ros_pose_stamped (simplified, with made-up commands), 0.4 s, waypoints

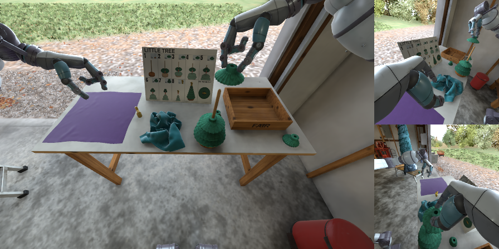R 612 -142 368, -42 27 -86, 51 86 2, 15, tips 22 33 153, 24 82 155, 9 55 79. L 628 355 259, -42 -48 -77, -75 66 1, 31, tips 21 -22 153, 22 -94 155, 9 -54 93. Base. Head 0 52. Camera 218 0 564, 62 0 -78, 0 -100 0
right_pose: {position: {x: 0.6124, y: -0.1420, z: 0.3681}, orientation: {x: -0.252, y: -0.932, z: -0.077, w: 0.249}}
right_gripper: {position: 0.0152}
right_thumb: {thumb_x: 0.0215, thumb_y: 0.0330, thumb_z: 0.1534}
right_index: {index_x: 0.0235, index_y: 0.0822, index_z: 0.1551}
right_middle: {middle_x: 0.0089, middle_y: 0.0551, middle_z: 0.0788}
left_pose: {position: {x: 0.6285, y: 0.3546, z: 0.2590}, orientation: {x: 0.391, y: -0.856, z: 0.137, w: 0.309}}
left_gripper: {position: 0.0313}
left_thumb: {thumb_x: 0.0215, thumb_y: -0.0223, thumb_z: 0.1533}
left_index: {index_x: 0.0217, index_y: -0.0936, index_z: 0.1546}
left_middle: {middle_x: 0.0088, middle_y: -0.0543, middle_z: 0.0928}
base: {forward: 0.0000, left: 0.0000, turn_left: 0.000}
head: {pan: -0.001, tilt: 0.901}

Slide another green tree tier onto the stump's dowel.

right_pose: {position: {x: 0.5844, y: -0.1140, z: 0.3621}, orientation: {x: -0.252, y: -0.932, z: -0.079, w: 0.249}}
right_gripper: {position: 0.0002}
right_thumb: {thumb_x: 0.0224, thumb_y: 0.0434, thumb_z: 0.1514}
right_index: {index_x: 0.0248, index_y: 0.0720, index_z: 0.1529}
right_middle: {middle_x: 0.0089, middle_y: 0.0552, middle_z: 0.0787}
left_pose: {position: {x: 0.6283, y: 0.3540, z: 0.2594}, orientation: {x: 0.391, y: -0.856, z: 0.137, w: 0.309}}
left_gripper: {position: 0.0320}
left_thumb: {thumb_x: 0.0216, thumb_y: -0.0217, thumb_z: 0.1533}
left_index: {index_x: 0.0214, index_y: -0.0935, index_z: 0.1545}
left_middle: {middle_x: 0.0088, middle_y: -0.0544, middle_z: 0.0930}
head: {pan: -0.015, tilt: 0.888}
